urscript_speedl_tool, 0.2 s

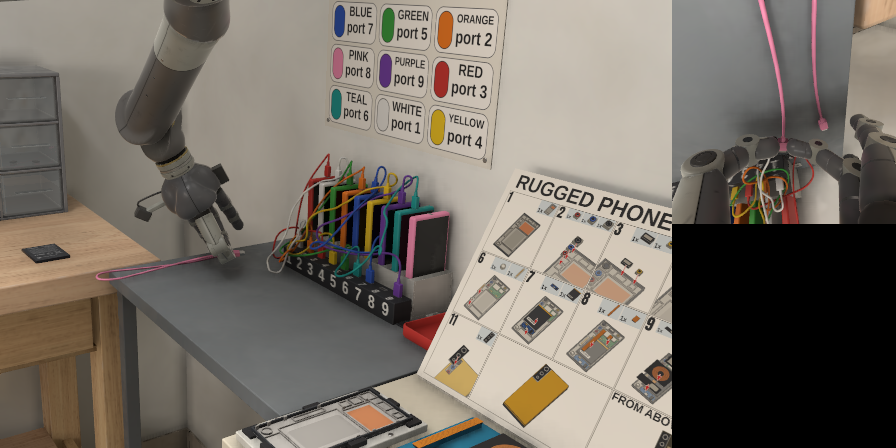R -176 441 1277, 42 88 22, -24 -13 96, 8, tips 0 -17 158, 30 95 176, 0 13 160, -30 97 175. Base. Camera 473, 1 29 96, 100 -4 0

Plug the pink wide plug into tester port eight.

speedl(in_tool([0.000, 0.000, 0.000, 0.00, 0.00, 0.00]), a=5)
rq_move(255)
set_thumb([0.000, 0.009, -0.005])
set_index([0.000, 0.000, 0.000])
set_middle([0.000, -0.012, -0.011])
set_ring([0.000, 0.000, 0.000])
set_base([0.000, 0.000, 0.00])
